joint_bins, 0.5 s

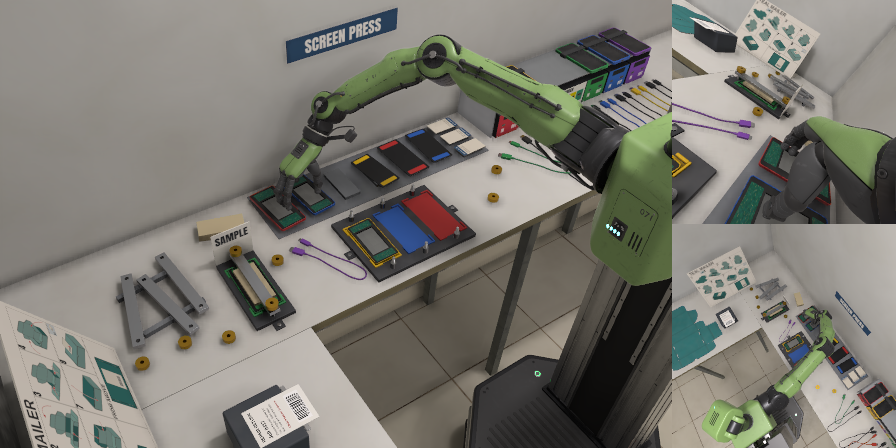R joints -50 103 59 39 103, 431 -626 55, 2 9 -100, 100 9 3, 75, tips 15 2 125, 24 92 126, 6 91 126, -10 40 66. Torso joints 624. Base. Camera 989 426 1128, -38 -61 -70, -85 53 -1

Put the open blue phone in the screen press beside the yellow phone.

120 120 105 146 117 199 128 128 128 128 128 128 128 128 128 128 128 128 128 128 128 128
